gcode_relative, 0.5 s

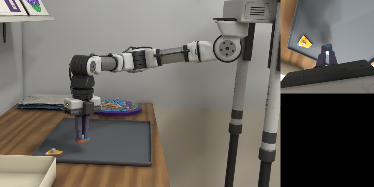R 776 199 805, 1 0 -100, -82 -58 -1, 11. Base. Camera 730 1363 1184, -12 -97 -20, -99 11 4

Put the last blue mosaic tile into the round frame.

G91 G1 X-16.5 Y-136.3 Z4.9 A0.0 B0.4 C31.1 S0.4
